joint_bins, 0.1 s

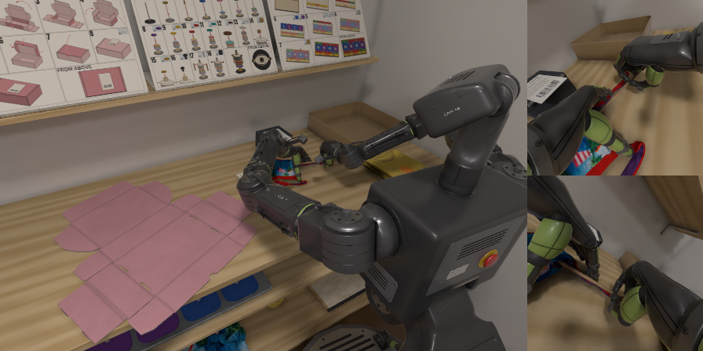R joints 98 25 -122 101 23 -73 114, 610 -124 785, 45 -10 -89, 87 -18 46, 0, tips 18 37 107, 19 52 108, 6 45 63, -10 43 56, -22 42 51. L joints 74 13 -73 51 101 -55 -12, 602 -33 765, -27 -32 -91, -70 71 -4, 96, tips 16 10 124, 22 -116 120, -1 -112 123, -16 -134 108, -36 -120 89. Torso joints 264. Base. Camera -291 546 1466, 75 -34 -57, -40 -91 2

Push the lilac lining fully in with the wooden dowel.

128 128 128 128 128 128 128 0 128 128 128 128 128 128 128 128 128 128 128 128 128 128 128 128 128 128 128 128 128 128 249 128 128 128 128 128 128 131 128 129 128 128 128 128 128 128 128 128 128 128
